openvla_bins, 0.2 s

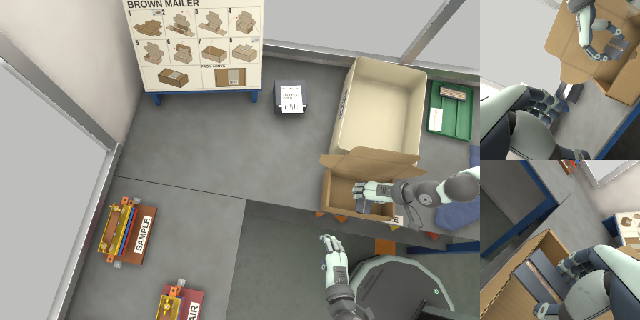R 396 120 912, 2 26 97, -96 -26 9, 40, tips 13 13 104, 18 65 105, 3 65 105, -10 65 102. L 236 251 787, -17 -14 98, -18 98 11, 56, tips 12 -5 104, 18 -74 105, 3 -73 105, -10 -74 102. Base. Camera 1827, 0 -33 -94

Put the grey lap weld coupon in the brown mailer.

111 124 130 128 130 134 79 128 128 128 128 128 128 128 128 128 128 128 128 128 128 128 128 128 128 177 128 128 128 128 128 128 128 128 128 128 128 128 128 128 128
